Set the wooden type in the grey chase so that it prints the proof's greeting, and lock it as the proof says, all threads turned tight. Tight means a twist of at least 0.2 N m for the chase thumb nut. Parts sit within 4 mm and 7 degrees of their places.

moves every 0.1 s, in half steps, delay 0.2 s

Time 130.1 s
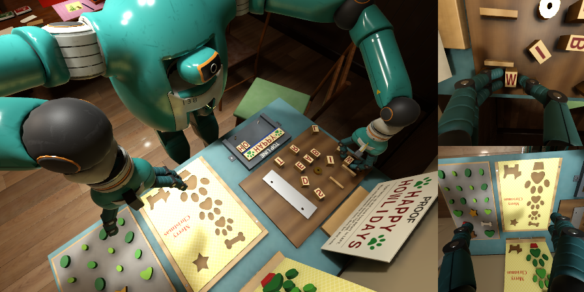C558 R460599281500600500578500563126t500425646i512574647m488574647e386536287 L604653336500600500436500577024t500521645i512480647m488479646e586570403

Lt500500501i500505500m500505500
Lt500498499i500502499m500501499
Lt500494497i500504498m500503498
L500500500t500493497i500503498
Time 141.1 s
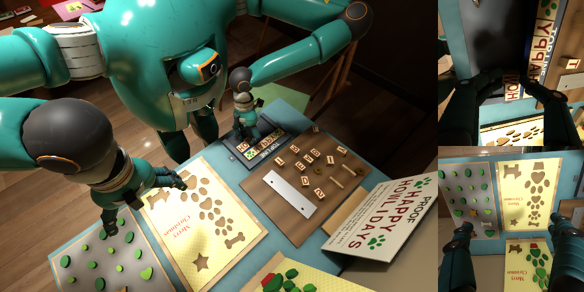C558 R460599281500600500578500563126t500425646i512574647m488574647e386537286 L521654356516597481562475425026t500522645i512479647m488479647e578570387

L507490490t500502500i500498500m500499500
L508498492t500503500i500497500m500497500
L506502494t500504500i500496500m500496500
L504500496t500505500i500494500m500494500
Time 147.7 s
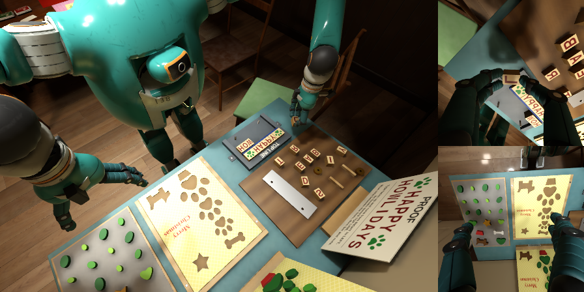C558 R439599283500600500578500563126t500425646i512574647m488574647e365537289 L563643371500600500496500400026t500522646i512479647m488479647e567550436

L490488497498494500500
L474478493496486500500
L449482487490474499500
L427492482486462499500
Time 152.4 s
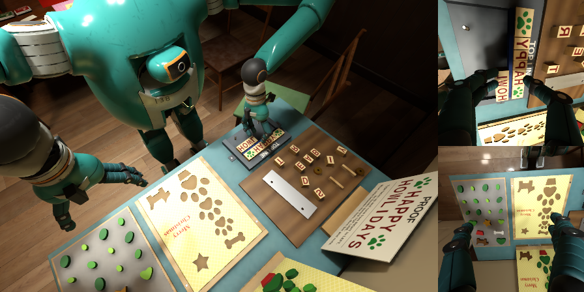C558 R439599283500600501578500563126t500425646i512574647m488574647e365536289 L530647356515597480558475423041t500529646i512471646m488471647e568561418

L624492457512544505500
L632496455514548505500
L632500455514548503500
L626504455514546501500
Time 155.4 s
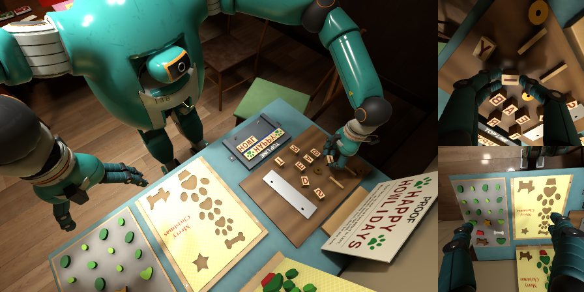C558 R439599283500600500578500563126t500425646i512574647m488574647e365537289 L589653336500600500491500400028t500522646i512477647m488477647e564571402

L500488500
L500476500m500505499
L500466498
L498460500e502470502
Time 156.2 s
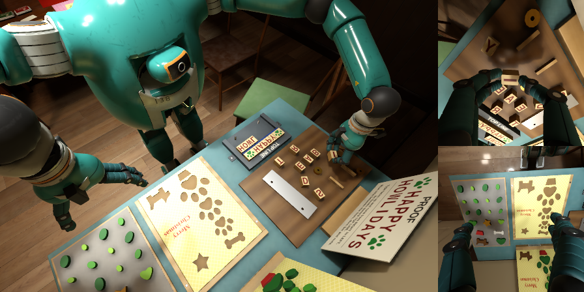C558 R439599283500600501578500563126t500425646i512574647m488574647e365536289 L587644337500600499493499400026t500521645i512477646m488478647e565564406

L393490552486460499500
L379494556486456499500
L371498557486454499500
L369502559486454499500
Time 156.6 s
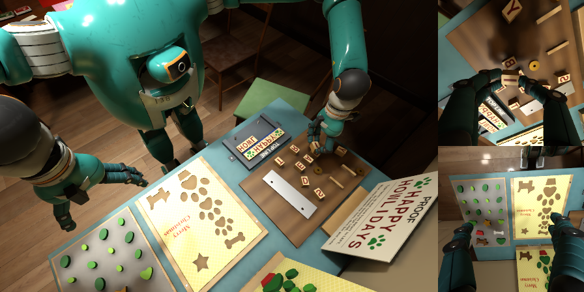C558 R439599283500600501578500563126t500425646i512574647m488574647e365536289 L568641346503600491518490402026t500521645i512477646m488478647e568556422

L371506559488454497500e501494514
L377510557488454497500e499506488
L406512541490464497500
L437512527494476498500
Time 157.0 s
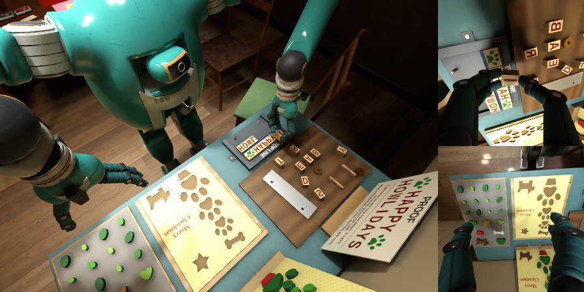C558 R439599283500600501578500563126t500425646i512574647m488574647e365537289 L543642357510598483546480413026t500521645i512477646m488478647e568554427

L469514514498488500500
L488514505
L498510500
hold
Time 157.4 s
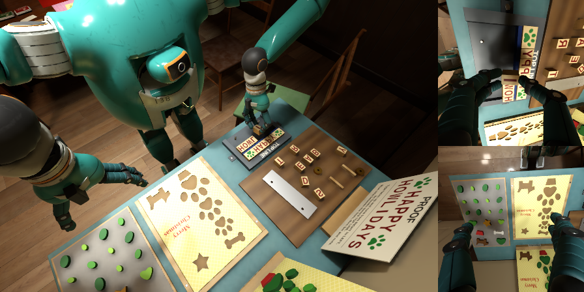C558 R439599283500600501578500563126t500425646i512574647m488574647e365537289 L529645363516597480561475425026t500521645i512477646m488478647e568559423

L500502500
hold
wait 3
L504500500
L506502500
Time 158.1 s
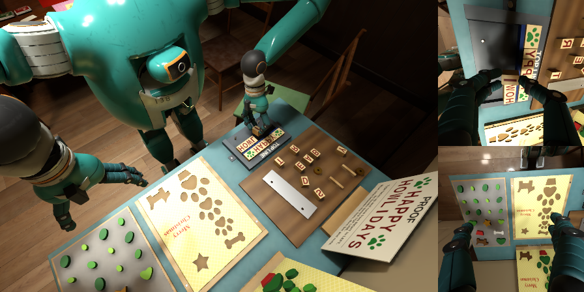C558 R439599283500600501578500563126t500425646i512574647m488574647e365537289 L529646363515597480561475425026t500521645i512477646m488478647e569560422

L504508500500498500500
L502514500
L500518500
L500522500
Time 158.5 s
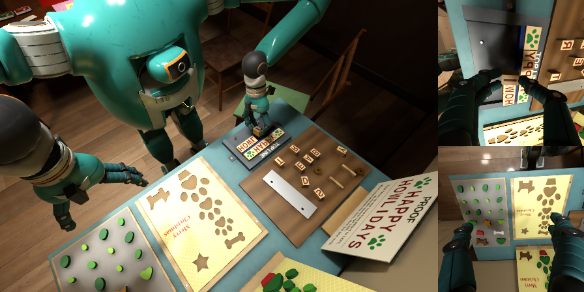C558 R439599283500600501578500563126t500425646i512574647m488574647e365537289 L530648363516597481561475425026t500521645i512477646m488478647e569561423

L500522500
L500518500
L498512498e499502490
L496506494
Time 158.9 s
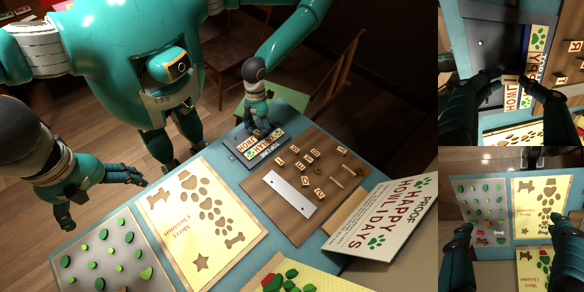C558 R439599283500600501578500563126t500425646i512574647m488574647e365537289 L530652363516597481561475425026t500521645i512477646m488478647e569564422

L498504494
hold
hold
hold
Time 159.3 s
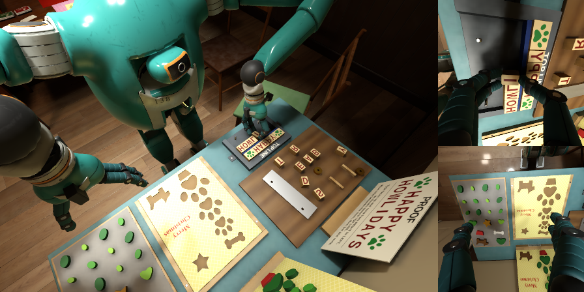C558 R439599283500600500578500563126t500425646i512574647m488574647e365537289 L529653363516597480561475425026t500521645i512477646m488478647e569564420

L504496498t500498499i500502499m500502499
L508492494498500498500t500499500i500501500m500501500
L508494492t500501500i500498500m500498500
L506498492t500503500i500497500m500497500
L506500492t500504500i500496500m500497500
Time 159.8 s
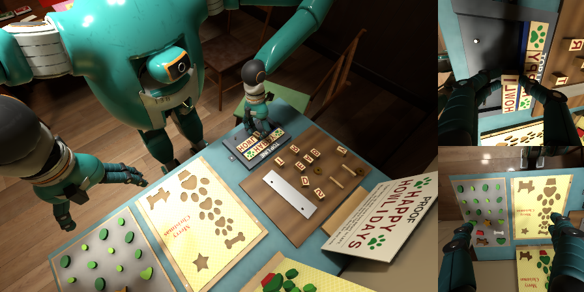C558 R439599283500600500578500563126t500425646i512574647m488574647e365537289 L530652362516597480561474425028t500521646i512476647m488476647e569564420

L504500494t500507500i500495500m500495500
L500496498
L498490502
L498488504i500501500m500500499
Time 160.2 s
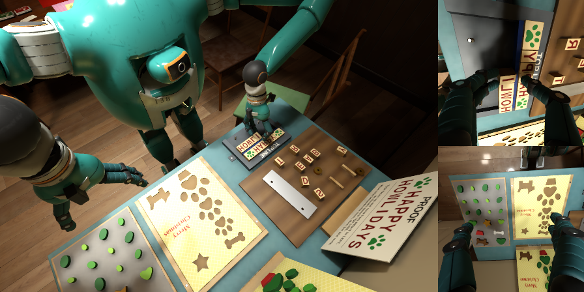C558 R439599283500600501578500563126t500425646i512574647m488574647e365537289 L531652360516597480561474425038t500527646i512472647m488471647e569563420

L500486500m500501500
L507480490502504502500m500502500
L519476479504510502500m500501500
L536478458506520504500
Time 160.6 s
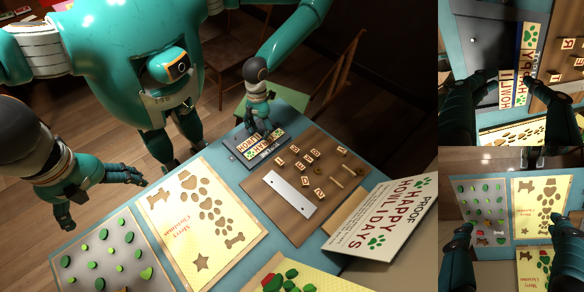C558 R439599283500600501578500563126t500425646i512574647m488574647e365537289 L531648360516597480560475425041t500529646i512472647m488471647e568561421

L551484437508530506500
L562488421512538505500e492484464
L569492408514542505500e487492445
L573496404514544505500
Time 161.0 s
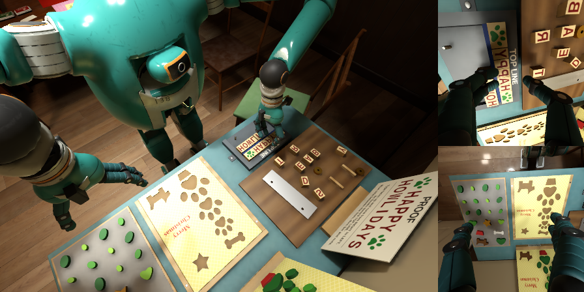C558 R439599283500600500578500563126t500425646i512574647m488574647e365537289 L541644348508598484544482412040t500529646i512472647m488472647e567557417

L573500406514544505500
L571506410514544503500
L568506414514540499500
L551508437510530499500
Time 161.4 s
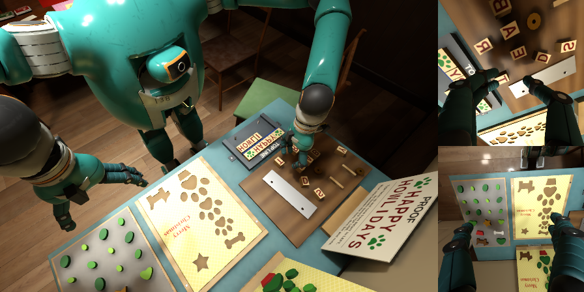C558 R439599283500600501578500563126t500425646i512574647m488574647e365536289 L554644330500600493518493402040t500529646i512472647m488472647e564559405

L534510458506520500500
L519514479502512498500
L508514494
L502510502500500498500
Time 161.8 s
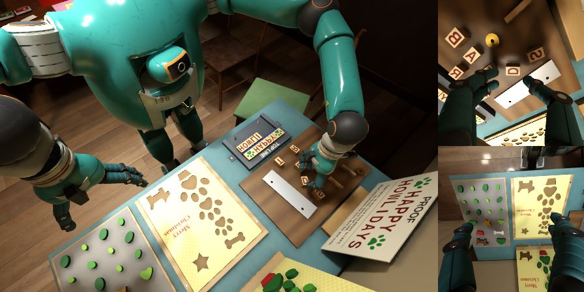C558 R439599283500600500578500563126t500425646i512574647m488574647e365536289 L564646317499600500498500400040t500529646i512472647m488472647e557566389

hold
L500500500
hold
hold
L500508496500494500500t500499500
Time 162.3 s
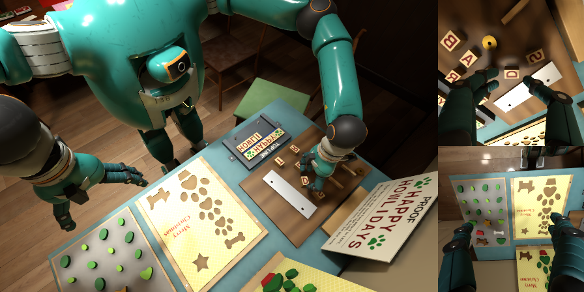C558 R439599283500600500578500563126t500425646i512574647m488574647e365536289 L564647317500600500497500400040t500529646i512472647m488472647e556568388

L500516494500488500500t500496499i500503499m500503499
L498524496t500499500i500501500m500501500
L498524500t500497500i500503500m500503500
L500518502t500501500i500500501m500500501
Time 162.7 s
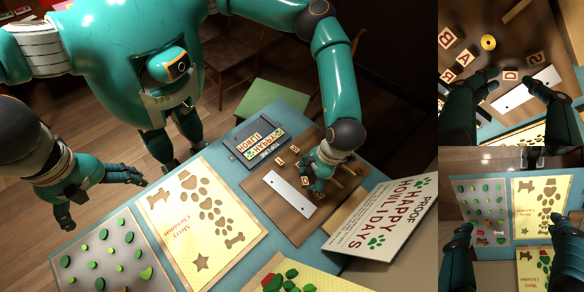C558 R439599283500600501578500563126t500425646i512574647m488574647e365536289 L564650317500600500502500400037t500527645i512473646m488473646e556569387

L502510500500498500500t500496500i500503500m500503500
L500506500t500495500i500505500m500505500
L498504502500500500500
L500500502t500495500i500505500m500505500
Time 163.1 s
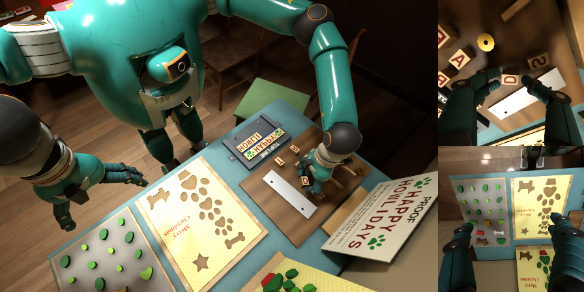C558 R439599283500600500578500563126t500425646i512574647m488574647e365536289 L564653317499600500503500400031t500524645i512476647m488476647e555572387

Lt500501500i500505500m500505500
Lt500498499i500502499m500502499
Lt500494498i500503499m500503499
Lt500492498m500502499
Li500503499m500503499
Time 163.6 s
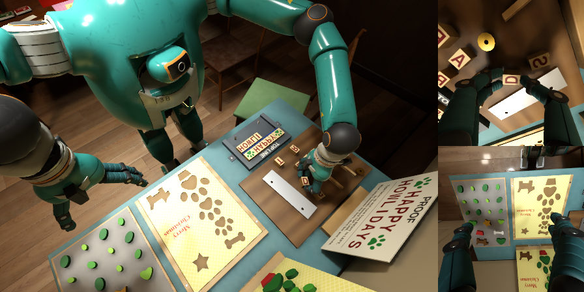C558 R439599283500600500578500563126t500425646i512574647m488574647e365536289 L564653317500600500503500400027t500524646i512479647m488479647e555571387

L500498500i500504499m500504499
L500488500t500495499
L500476500
L500466500
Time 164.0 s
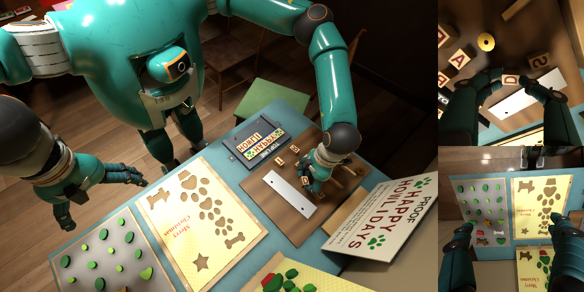C558 R439599283500600501578500563126t500425646i512574647m488574647e365536289 L564653317500600500503500400026t500521645i512478647m488478647e555571387

L498460502
L493464510498498500500
L485470523496492500500
L470480548494482498500
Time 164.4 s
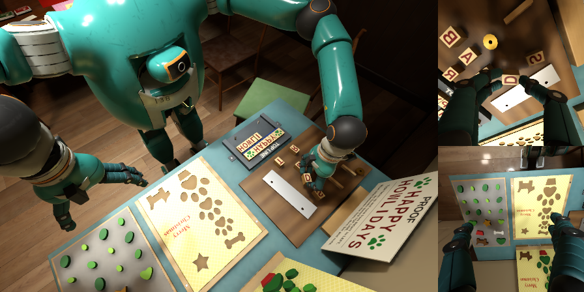C558 R439599283500600501578500563126t500425646i512574647m488574647e365536289 L564647317500600500503500400026t500522646i512478647m488478647e556567388

L456486572490472499500
L445490591488466499500e535456592
L435494602486462499500
L429500606486460497500
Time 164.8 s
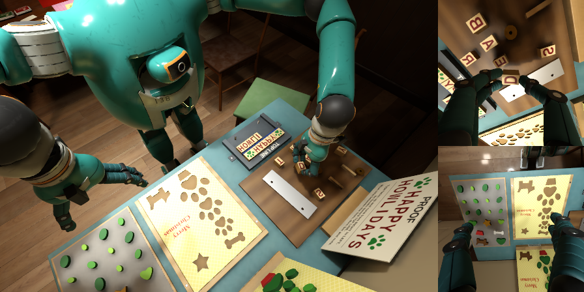C558 R439599283500600501578500563126t500425646i512574647m488574647e365536289 L558642327501600495516494401026t500522646i512478647m488478647e563560400

L429502606486460497500
L429506604488460497500
L435508596490462495500e505500548
L452512573492472496500e501506526
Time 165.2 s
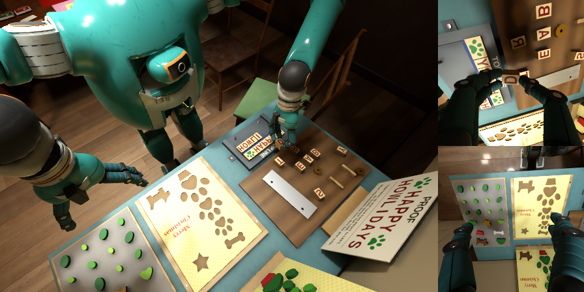C558 R439599283500600501578500563126t500425646i512574647m488574647e365537289 L542642352509598483546481413026t500522646i512478647m488478647e568554424

L468514548496482498500
L485516523500490500500
L496512506
L498510500
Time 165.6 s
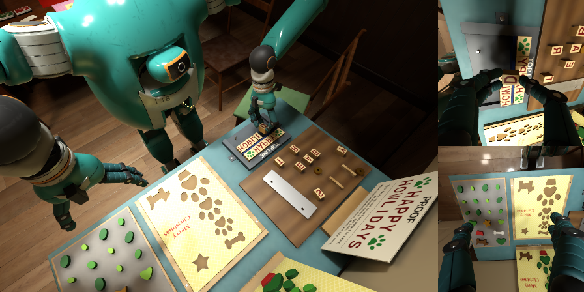C558 R439599283500600501578500563126t500425646i512574647m488574647e365537288 L533644365515597480560475424026t500522646i512478647m488478647e568555427

hold
hold
hold
hold
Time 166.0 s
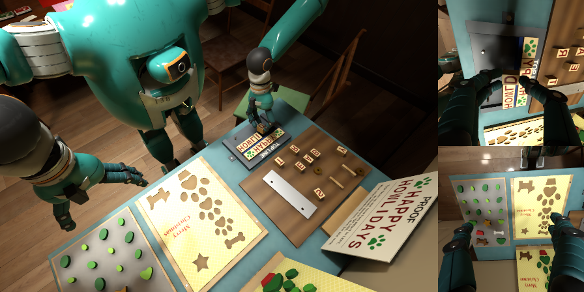C558 R439599283500600501578500563126t500425646i512574647m488574647e365537289 L533646366515597481561475425026t500522646i512478647m488478647e569557427

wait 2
L502508502500502498500
L502516504
L500522504
L500522502
L500520500
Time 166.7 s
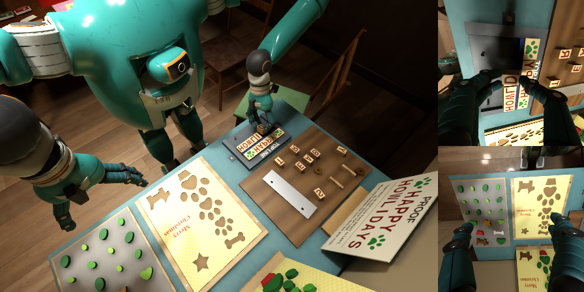C558 R439599283500600501578500563126t500425646i512574647m488574647e365537289 L533648367516597481560475424026t500522646i512478647m488478647e569558427

L500518500
L498512496
L498506494
L498504496
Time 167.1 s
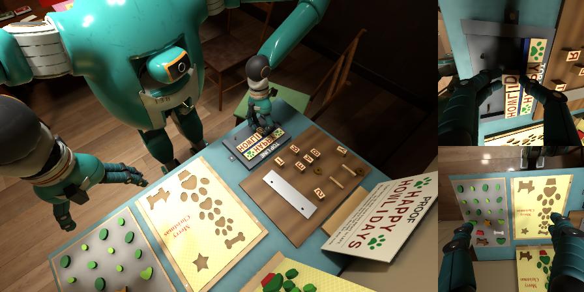C558 R439599283500600501578500563126t500425646i512574647m488574647e365537289 L533652367516597481561475425026t500522646i512478647m488478647e569561426

L498504500
hold
hold
hold
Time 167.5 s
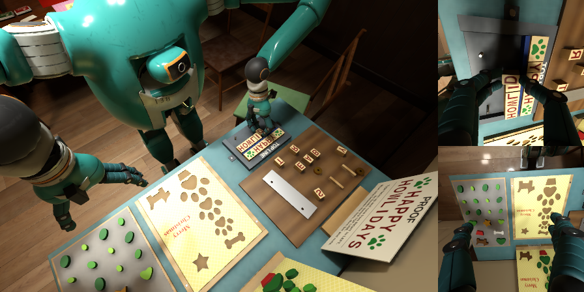C558 R439599283500600501578500563126t500425646i512574647m488574647e365537289 L533653366516597481560475424026t500522646i512478647m488478647e569562425

L504496496t500497499i500502499m500502499
L507492490498498500500t500501500i500501500m500501500
L509494489t500502500i500498500m500498500
L508498492t500503500i500497500m500497500
L506500492t500504500i500496500m500496500
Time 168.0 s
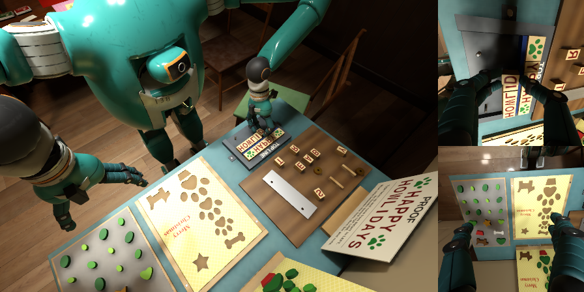C558 R439599283500600500578500563126t500425646i512574647m488574647e365537289 L534652365516597480561474425029t500523646i512477647m488477647e569562425

L504500494t500506500i500495500m500495500
L502496498i500496500m500496500
L498490502m500497500
L498486504m500499500
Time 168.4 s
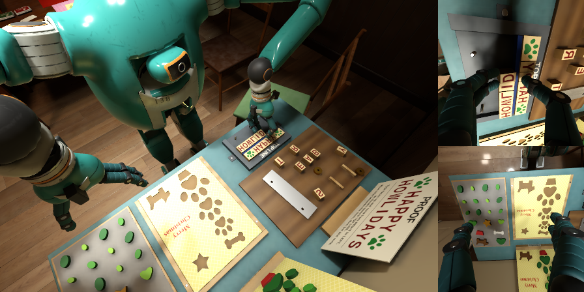C558 R439599283500600501578500563126t500425646i512574647m488574647e365537289 L535652364516597480561474425040t500528646i512472647m488471647e569561425

L502484500i500501500m500501500e498482500
L512480491502500500500
L523476483504500502500
L548476465506498506500
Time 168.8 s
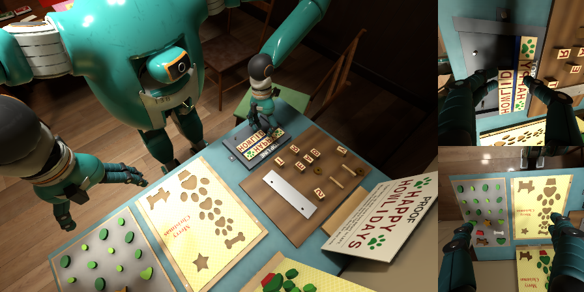C558 R439599283500600501578500563126t500425646i512574647m488574647e365537289 L535648363516597480561475425041t500529646i512471647m488471647e569558425

L571482448511496509500
L589490435515496511500
L598494427517496513500
L600500427517496513500
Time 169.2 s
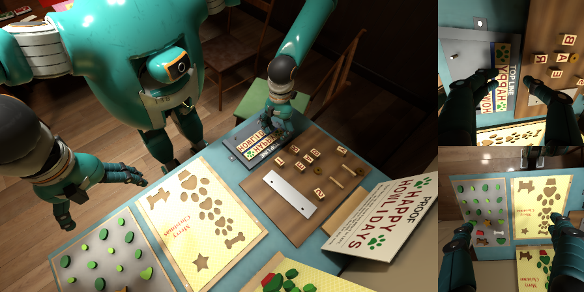C558 R439599283500600500578500563126t500425646i512574647m488574647e365537289 L546644355511598486564482425041t500529646i512472647m488471647e568555425

L595504433513498511500e488522433
L571510450508498508500
L546512468506498504500
L523518485504498502500
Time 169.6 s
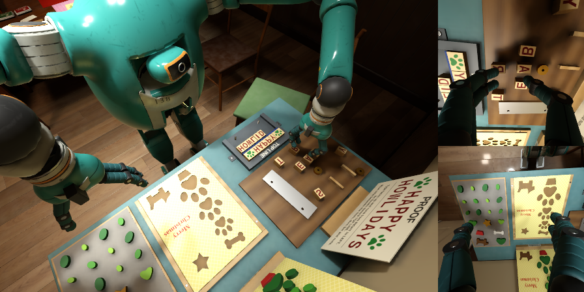C558 R439599283500600500578500563126t500425646i512574647m488574647e365537289 L567644340501600498566497425041t500529646i512472647m488471647e567558412

L510514495
L502508500
hold
hold
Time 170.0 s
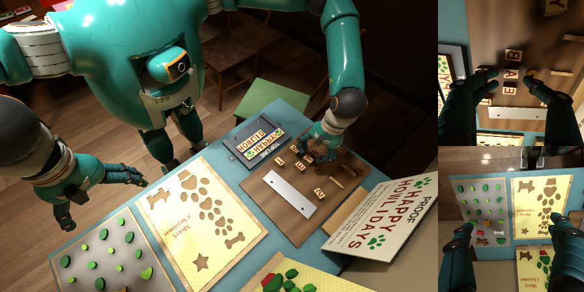C558 R439599283500600501578500563126t500425646i512574647m488574647e365537289 L571647337500600500567500426041t500529646i512472647m488471647e565562406

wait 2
L500510498t500497499i500502499m500502499
L500518498t500494499i500505499m500505499
L500524500t500498500i500502500m500502500
L500522500t500496499i500504499m500503499
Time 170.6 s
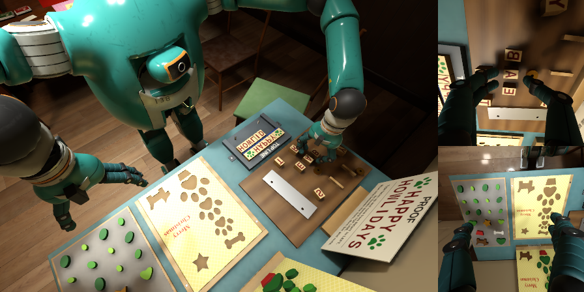C558 R439599283500600500578500563126t500425646i512574647m488574647e365537289 L571648337500600500567500426040t500529646i512472647m488472647e565563406

L498518500t500502500i500499500m500500501
L498512500t500497500i500503500m500503500
Lt500497501i500503501m500504501
L500502500i500504501m500505500
